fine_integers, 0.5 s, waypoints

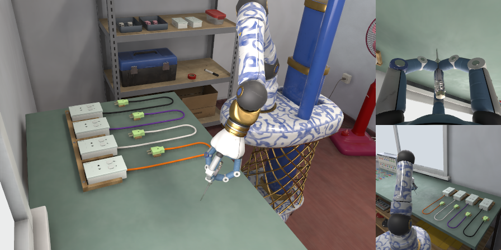R 479 397 91, 35 4 -93, -6 100 2, 7, tips 0 -10 131, 10 4 131, -11 7 131. Base. Camera 831 964 686, -36 -76 -54, -92 40 5
47895,39736,9090,-773,27771,425,652,0,-1046,13070,980,356,13062,-1070,721,13093,0,0,0

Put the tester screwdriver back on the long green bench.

47058,43246,8170,-1424,27187,201,0,0,290,11970,-1003,-355,11462,755,-657,11392,-4,18,1
